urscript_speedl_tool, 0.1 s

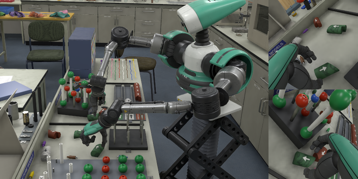R -180 712 1551, -1 100 0, -13 0 99, 50, tips 15 14 125, 24 79 125, 6 79 126, -10 40 66, -22 39 60. L -138 703 1211, 5 98 17, 96 0 -27, 50, tips 15 -14 124, 24 -80 125, 6 -79 126, -10 -40 66, -22 -39 60. Base. Camera 1562, 1 36 93, 100 -3 0

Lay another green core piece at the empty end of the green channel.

speedl(in_tool([-0.002, -0.001, 0.070, 0.00, 0.00, 0.00]), a=5) # right
rq_move(140) # right
set_thumb([-0.001, 0.036, 0.000]) # right
set_index([0.000, -0.041, 0.000]) # right
set_middle([0.000, -0.030, 0.000]) # right
set_ring([0.000, 0.000, 0.000]) # right
set_little([0.000, 0.000, 0.000]) # right
speedl(in_tool([0.000, 0.000, 0.000, 0.00, 0.00, 0.00]), a=5) # left
rq_move(120) # left
set_thumb([0.000, 0.000, 0.000]) # left
set_index([0.000, 0.000, 0.000]) # left
set_middle([0.000, 0.000, 0.000]) # left
set_ring([0.000, 0.000, 0.000]) # left
set_little([0.000, 0.000, 0.000]) # left
set_base([0.000, 0.000, 0.00])
